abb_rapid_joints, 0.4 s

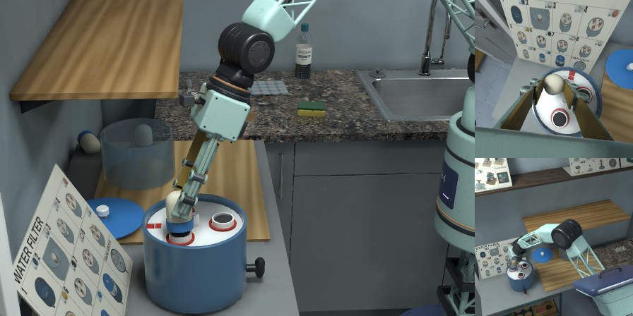R joints -30 40 92 -1 21 24, 883 499 226, 40 23 -89, 17 -97 -17, 51. Torso joints 216. Camera 837 1749 946, -5 -89 -45, -100 5 0
MoveAbsJ [-30.5,39.8,91.6,-1.4,21.2,24.0], vmax, fine, tool0;
g_MoveTo 50.8;
Set_torso [216.2];

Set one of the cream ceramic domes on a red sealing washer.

MoveAbsJ [-30.4,40.1,91.6,-1.5,21.1,24.0], vmax, fine, tool0;
g_MoveTo 37.1;
